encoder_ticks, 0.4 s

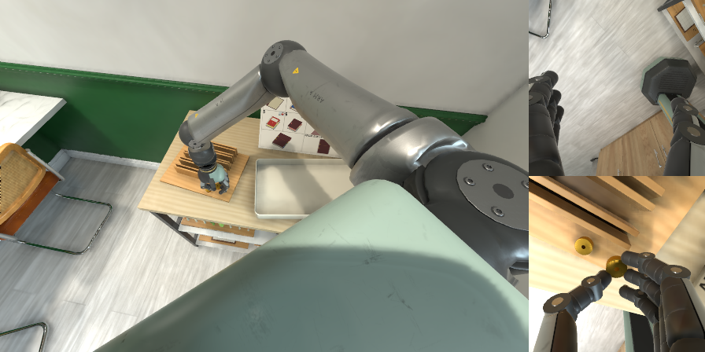R joints 88 10 -127 80 -53 3 -91, 535 -75 847, 0 -1 -100, -29 -96 1, 13, tips 0 -15 144, 23 14 147, 0 16 146, -23 9 145. L joints 138 11 120 106 39 34 -121, 389 580 1131, 0 0 -100, 0 -100 0, 126, tips 0 76 145, 23 -74 147, 0 -74 147, -23 -74 147. Torso joints 841. Base. Head -32 58. Camera 114 -34 1552, 44 -28 -85, -52 -85 0
3049,2166,608,2963,1441,2086,1012,13,0,-15,144,23,14,147,0,16,146,-23,9,145,3615,2173,3411,3259,2488,2440,671,126,0,76,145,23,-74,147,0,-74,147,-23,-74,147,841,0,0,2048,1689,2711

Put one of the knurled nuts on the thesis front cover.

3074,2176,619,2989,1422,2094,1022,0,0,-10,142,23,7,144,0,10,144,-23,10,145,3614,2174,3411,3259,2488,2440,671,126,0,76,145,23,-74,147,0,-74,147,-23,-74,147,841,0,0,2048,1690,2711
